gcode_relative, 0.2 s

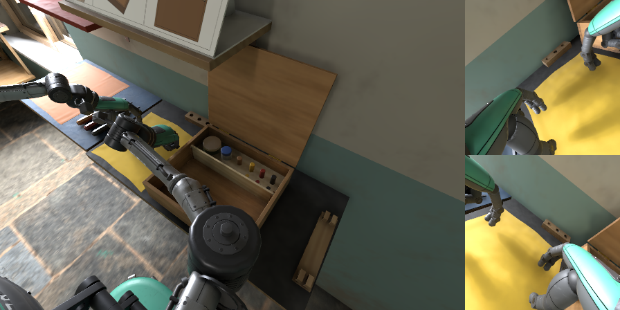R 505 193 31, 0 10 -100, 99 11 1, 48, tips 15 15 124, 24 78 126, 7 78 125, -10 40 66, -21 39 59. L 508 361 31, -1 -9 -100, -98 17 -1, 54, tips 15 -12 124, 24 -80 125, 6 -83 125, -10 -40 66, -22 -39 60. Base. Camera 262 -227 566, 52 34 -78, 57 -82 3

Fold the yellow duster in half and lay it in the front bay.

T1 G91 G1 X0.2 Y0.1 Z-2.8
T2 G91 G1 X0.3 Y0.2 Z-3.7 A0.0 B0.0 C0.0 S49.1
T2 M100 (thumb) 0.0 -1.4 0.0
T2 M100 (index) 0.2 1.3 0.1
T2 M100 (middle) 0.0 1.1 0.0
